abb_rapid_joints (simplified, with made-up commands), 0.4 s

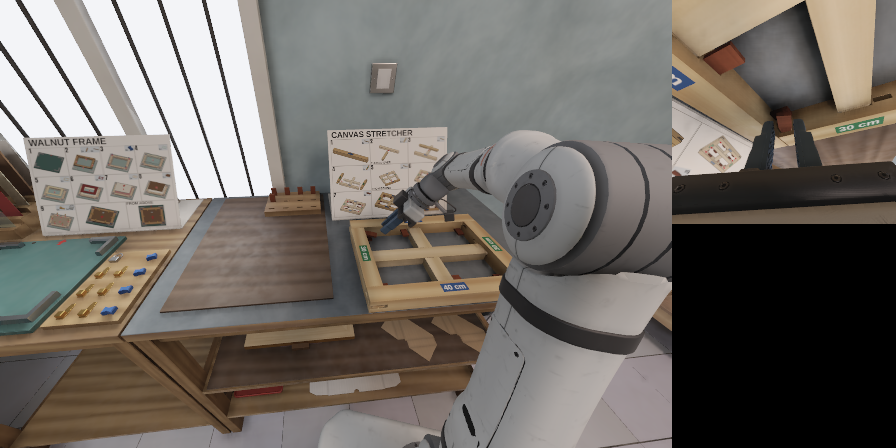R joints 1 12 102 37 68 78, 546 116 65, 4 56 -83, -100 8 0, 20. Torso joints 255. Base. Camera 9 166 461, 79 15 -60, 18 -98 0
MoveAbsJ [1.1,12.5,101.8,37.3,68.3,78.2], v10, fine, tool0;
g_MoveTo 20.2;
Set_torso [254.5];
Set_base [0.0,0.0,0.0];

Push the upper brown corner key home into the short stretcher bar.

MoveAbsJ [1.3,12.5,100.8,36.8,70.0,77.5], v10, fine, tool0;
g_MoveTo 60.2;
